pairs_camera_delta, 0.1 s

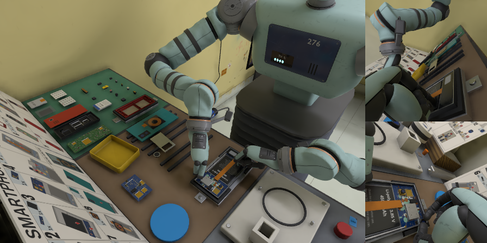R 46 136 629, -2 80 60, -12 60 -79, 1, tips 14 29 90, 15 49 92, 6 37 56. L 159 121 655, -42 55 72, 84 54 7, 0, tips 18 -37 67, 14 -43 105, 5 -37 62. Base. Camera 537, 1 -77 -64

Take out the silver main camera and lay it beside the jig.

R: position x=-9 y=-6 z=+8 rotation rx=+0.0 ry=+3.4 rz=+2.9 grip=-1 thumb thumb_x=+0 thumb_y=+3 thumb_z=-1 index index_x=+0 index_y=-2 index_z=-1 middle middle_x=+0 middle_y=+0 middle_z=+0 | L: position x=-2 y=+8 z=+6 rotation rx=-0.3 ry=+0.4 rz=-0.7 thumb thumb_x=+0 thumb_y=+0 thumb_z=+0 index index_x=-1 index_y=-7 index_z=+1 middle middle_x=+0 middle_y=+0 middle_z=+0 | base forward=+0 left=+0 turn_left=+0.0
